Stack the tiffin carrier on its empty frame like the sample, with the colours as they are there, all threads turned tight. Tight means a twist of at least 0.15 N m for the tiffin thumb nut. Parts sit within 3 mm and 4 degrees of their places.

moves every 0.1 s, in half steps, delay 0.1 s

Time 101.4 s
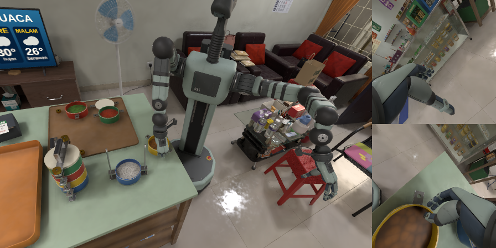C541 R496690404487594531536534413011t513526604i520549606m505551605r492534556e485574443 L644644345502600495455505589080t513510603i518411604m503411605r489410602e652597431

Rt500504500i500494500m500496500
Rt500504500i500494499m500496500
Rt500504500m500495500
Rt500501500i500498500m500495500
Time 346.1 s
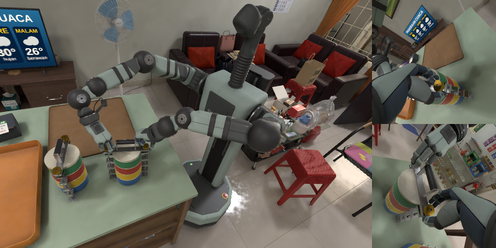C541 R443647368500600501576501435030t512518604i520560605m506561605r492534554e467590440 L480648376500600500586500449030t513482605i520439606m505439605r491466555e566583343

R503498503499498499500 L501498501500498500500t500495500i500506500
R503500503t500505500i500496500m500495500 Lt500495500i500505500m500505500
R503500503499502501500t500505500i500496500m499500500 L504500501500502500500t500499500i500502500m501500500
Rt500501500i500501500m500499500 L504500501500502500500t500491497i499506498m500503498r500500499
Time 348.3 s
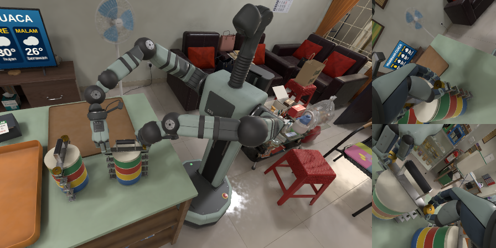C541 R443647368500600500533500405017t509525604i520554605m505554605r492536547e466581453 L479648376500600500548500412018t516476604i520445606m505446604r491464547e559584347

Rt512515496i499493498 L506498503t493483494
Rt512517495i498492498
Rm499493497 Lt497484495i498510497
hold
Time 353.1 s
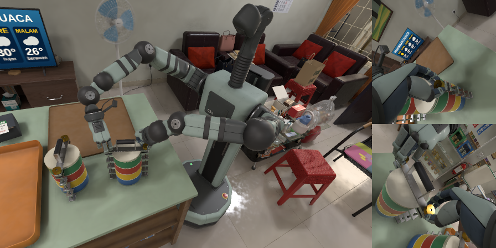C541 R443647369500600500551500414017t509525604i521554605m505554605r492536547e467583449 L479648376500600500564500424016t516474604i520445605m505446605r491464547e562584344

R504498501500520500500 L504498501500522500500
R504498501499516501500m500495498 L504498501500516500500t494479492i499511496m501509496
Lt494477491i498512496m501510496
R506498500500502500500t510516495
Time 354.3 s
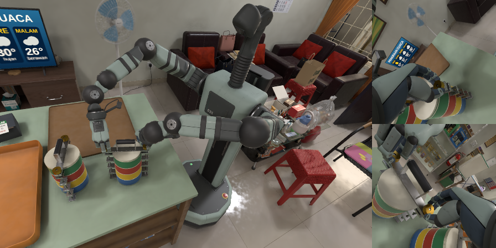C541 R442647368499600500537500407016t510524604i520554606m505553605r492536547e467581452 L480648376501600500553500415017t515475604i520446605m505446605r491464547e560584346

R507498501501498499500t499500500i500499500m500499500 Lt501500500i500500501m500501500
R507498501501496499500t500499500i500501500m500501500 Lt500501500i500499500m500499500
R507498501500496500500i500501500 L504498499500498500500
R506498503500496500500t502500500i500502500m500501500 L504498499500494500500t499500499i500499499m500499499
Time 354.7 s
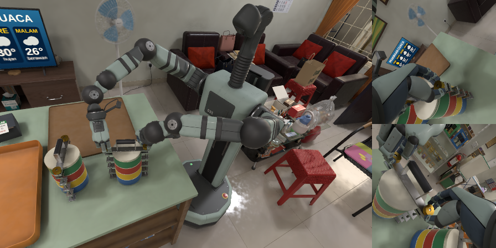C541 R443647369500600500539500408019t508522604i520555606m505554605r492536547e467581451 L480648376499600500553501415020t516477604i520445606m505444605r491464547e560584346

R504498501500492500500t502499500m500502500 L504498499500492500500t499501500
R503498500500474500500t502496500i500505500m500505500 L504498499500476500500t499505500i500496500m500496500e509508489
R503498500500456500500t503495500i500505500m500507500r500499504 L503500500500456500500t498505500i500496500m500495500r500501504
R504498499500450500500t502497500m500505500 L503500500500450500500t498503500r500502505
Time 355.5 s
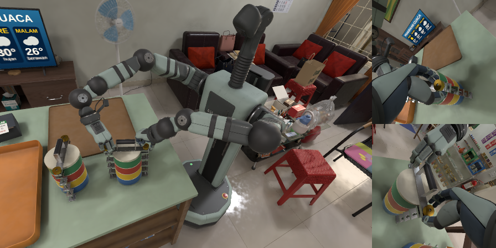C541 R443647369500600501574500433031t512517604i520561606m505561605r492534553e467588441 L480648376500600500584500445030t513482604i520440605m505439605r491466554e566583342

hold
Rt501501500i499497500m500499500 Lt500499500i500501500m500501500
R501496501t501505500i499494500m500495500 L503500500500498500500t500495500i500504500m500504500
R500496503499498501500t501508500m500492500 L501502501m500508500
R500498503499500501500t500507500i500494499m501495500 L501500501i500504500m500504500
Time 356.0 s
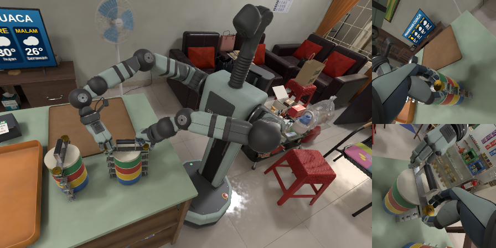C541 R443647369500600500574500433025t513520604i520557606m505558605r492534555e467588442 L480648376500600500584500446025t513479604i520442605m505442605r491466555e566583342

Rt500503500i500499499 Lt499496500i500499500m500499500
Rt500504499i500495499m500497499 Lt499500500i499500500m500501500
Rt501517494i499489497m499490496r500500498 Lt501489497i499506499m500507498r500500499
Rt503528488i498483494m499485493 Lt502478492i498513497m499514495r500500497
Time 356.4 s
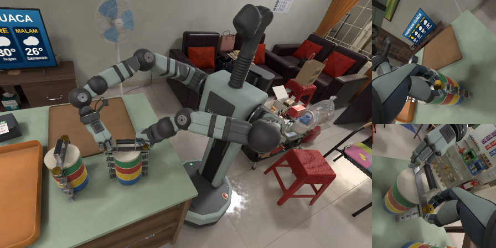C541 R443647369500600500574500432020t513524604i520556605m505556605r492534555e467588442 L480648376500600500584500446021t513477604i520442605m505443605r491466555e566583342

R504498501500502500500t503530486i497483493m499484492r500500497 L501500501500502500500t504470486i498517494m499517492
R504498501500516500500i497482494m500484493 L503498500500516500500t503473489i498514495m500514494
R504498501500530500500r500500498 L503498500500530500500t502478492i499511497m500511496r500500498
R504498501500536500500t504529486r500500498 L503498500500536500500t501479492r500500498
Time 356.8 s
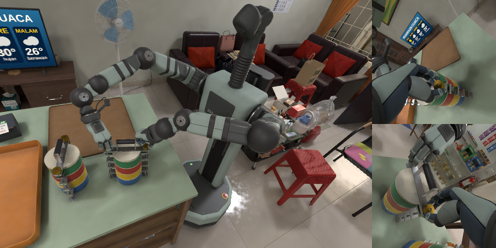C541 R442647369500600500568500426016t512525604i521554605m505555605r492534552e467587443 L480648376500600500579500439017t514475604i520444605m505446605r491466552e565584343

R504498501500536500500t505528487i496484494r500500498 L503498503500536500500t500477491i498513496r500500498
R504498501501534501500t506526489i496486495m498485494r500500498 L503498503500534500500t499475489i498515495m501512494r500499498
R501498501501532501500t508524490i496488495m498486494r500500498e497494520 L504498504500534500500t498473488i498516494m501513494r500499498
R501498501499528501500t509522491i496489496r500501498 L504498504500530500500r500499498
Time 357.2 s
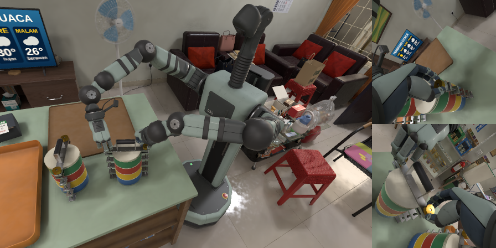C541 R443647369500600500546500411016t508525603i522552605m506555605r492534550e467582449 L479648375500600500561500421016t518474604i521444605m504447605r491465550e562584345

R501498501499522501500t511521492m499488495r500501498 L506498506500524500500t496474488r500499498
R503498500500514500500t511520493m500489495 L507498504500514500500t494474489i497515495
Rm500490496r500501499 Lt493475489i497514495m501511495r500499499
Rt512519493
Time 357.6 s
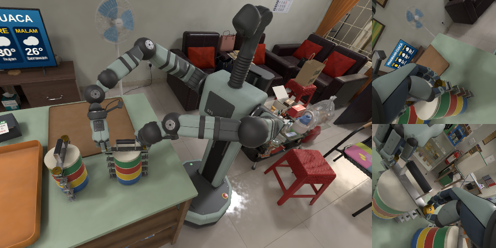C541 R443647369500600500533500406016t508525604i521553605m506554605r492535548e466581453 L479648375499600500549500413016t518474604i521445605m504447605r491464547e559584347

Lt492476489
hold
Rt512521492 Lt491476490i497514496
Lm500510495
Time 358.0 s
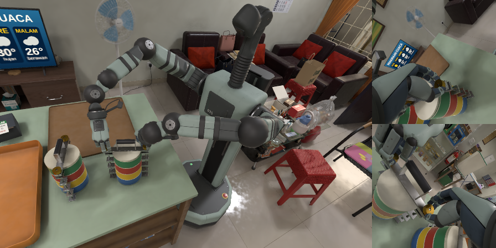C541 R442647369500600500534500406016t509525604i521553605m506553605r492536547e466581453 L479648375499600500549500413016t518475604i521445605m504447605r491464547e559584347

R507498501
Rt513522492
Lt491476490
hold
Rt514522492
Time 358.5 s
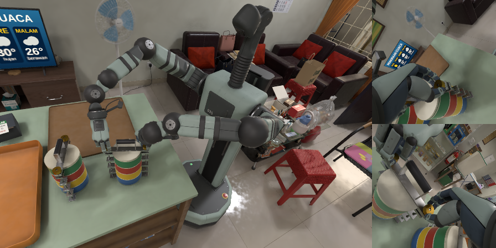C541 R442647369500600500534500406016t510525604i521553605m506553605r492536547e466581453 L479648376500600500549500413016t516475604i520445605m503447605r491464547e559584347

Rt508512497i498494498m499495498 Lt495488496i499507498m501505498
R506498500501500501500t499500500i500500501m500500501 L504498501500500500500t501500500i500499500m500501500
Rt500499500i500501500m500501500 Lm500499500
Lt500501500i500499500m500499500
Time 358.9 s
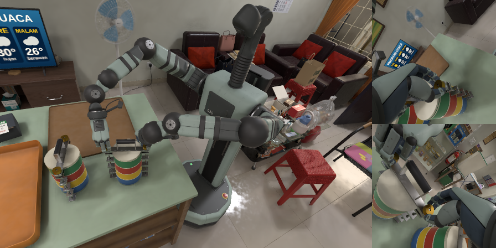C541 R443647369500600500534500406018t508523604i521554606m505554605r492536547e466581453 L479648376500600500550500413019t517476604i520444606m503446605r491464547e559584347

Ri500501499m500501499 L504500501i500499500m500499500
R504498501t502500500i500502500m500502500 Lt499501500i500499500m500499500
R504496501t502496500i500505500m500506500 L504498501t499505500i500496500m500495500
Rt503492500i500508500m500508500r500499504 L503496500t497509500i500493500m501490500r500501504
R504482499t504488500i499510500m500510500 L503484500500502500500t496511500i500490500m501489500r500502505
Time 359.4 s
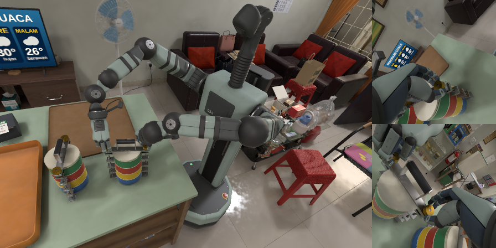C541 R443647369500600500534501406023t509521604i521557605m505557605r492536547e466581453 L480648376500600500549500413023t517479604i520441606m503444605r491464547e559584347

R503460500t502490500i499510500m500510500r500499505 L503460500t497510500i500491500m502490500r500502506
R504434501i499507500r500499504 L506434500501500501500r500501504
R507414504497502500500r500499504 L510414502r500501503
R513416513 L520418500501500501500
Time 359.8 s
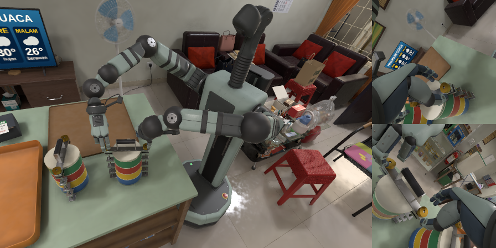C541 R443639369500600500534500406046t512510604i520568605m505568605r492534553e468577454 L479640376500600500549501413046t513490604i520431606m505431605r491466553e560580349

R517438528496500499500 L535438499504500501500e528484489
R518462530494500497500 L535462499506500503500r500500501
R513482519 L521484499
L511496500503500500500
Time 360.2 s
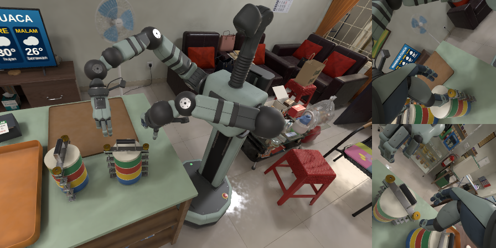C541 R446625374501600497533497406048t512509604i520569605m505570605r492534555e471571461 L485626376498600503549504413048t513491604i520430606m505430605r491467555e567575347

R503500503 L506498500
hold
hold
hold
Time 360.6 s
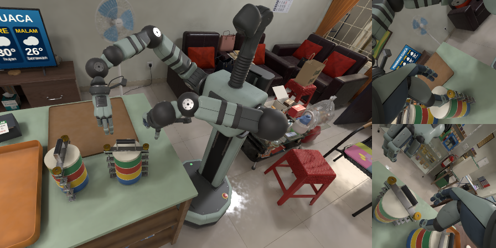C541 R446624375501600497533496406048t512509604i520569605m505570605r492534555e471571462 L486625376498600504549505413048t513491604i520430606m505430605r491467556e568575346

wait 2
R503498500
hold
R504498501
hold
L506498500
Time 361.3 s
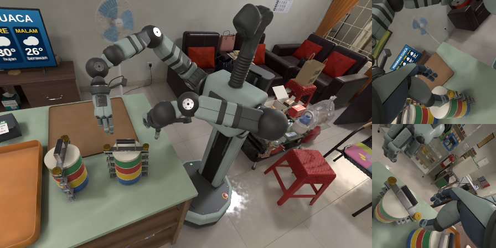C541 R446624375501600497533496406048t512509604i520569605m505570605r492534555e471571462 L486625376498600504549505413048t513491604i520430606m505430605r491467556e568575346

R503498503
R504496504497500500500 L507498501
R511492514496500499500 L520494500503500503500
R521486533494500497500 L540486500504500504500
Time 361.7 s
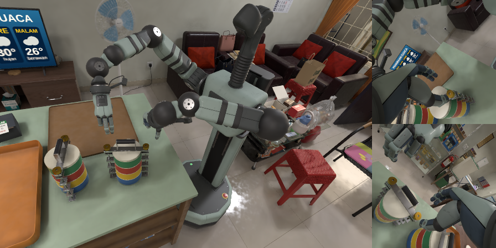C541 R446624375501600496533496406048t512509604i520569605m505570605r492534555e471571463 L487625376498600504549505413048t513491604i520430606m505430605r491467556e569575346

R531478551492500497500 L561478499508500506500
R540472567489500497500 L578472499513500507500
R539472565487500496500 L579474501511500506500
R532478553490498496500 L562478501510500504500
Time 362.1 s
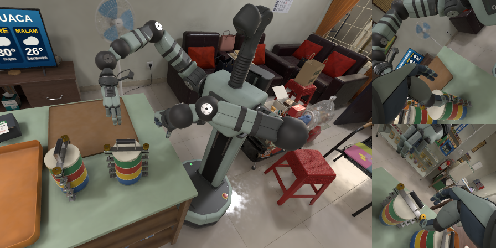C541 R453619387504599488533487406048t512509604i520570605m505570605r492534555e472570483 L500620376493599512548514414048t513491604i520430606m505430605r491467556e586577337

R518488533494498497500 L537486500
R506496511499500499500 L514496497503500500500
R501500501
hold
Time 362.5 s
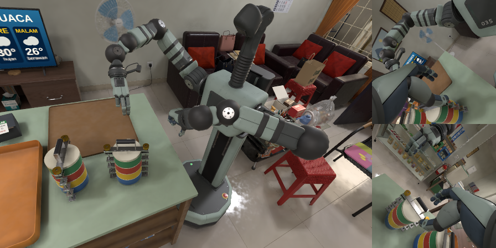C541 R456617393506599484533483407048t512509604i520570605m505570605r492534555e473571489 L507618376491598515548518414048t513491604i520430606m505430605r491467556e591578335

hold
hold
hold
R500498503
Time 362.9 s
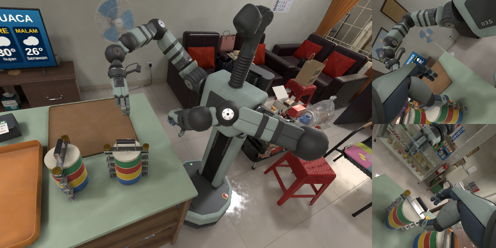C541 R457617393506599484533483407048t512509604i520570605m505570605r492534555e473571489 L507618376492598515548518414048t513491604i520430606m505430605r491467556e591578335

hold
hold
hold
hold
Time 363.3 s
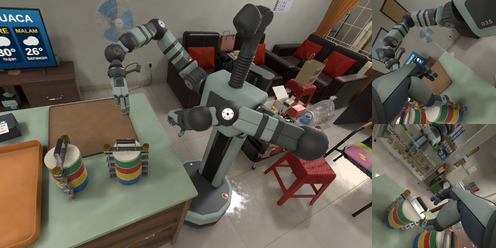C541 R456617393506599484533483407048t512509604i520570605m505570605r492534555e473571489 L507618376492598515548518414048t513491604i520430606m505430605r491467556e591578335

hold
hold
hold
hold
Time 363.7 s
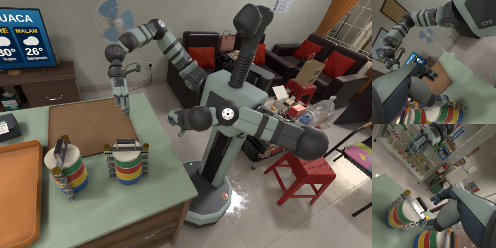C541 R456617393506599484533483407048t512509604i520570605m505570605r492534555e473571489 L507618376492598515548518414048t513491604i520430606m505430605r491467556e591578335

hold
hold
hold
hold
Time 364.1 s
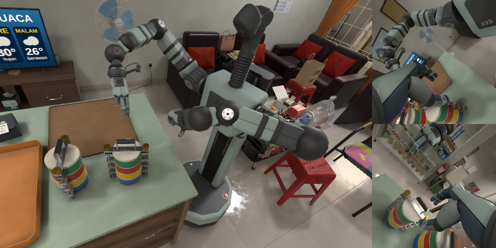C541 R456617393506599484533483407048t512509604i520570605m505570605r492534555e473571489 L507618376492598515548518414048t513491604i520430606m505430605r491467556e591578335

done
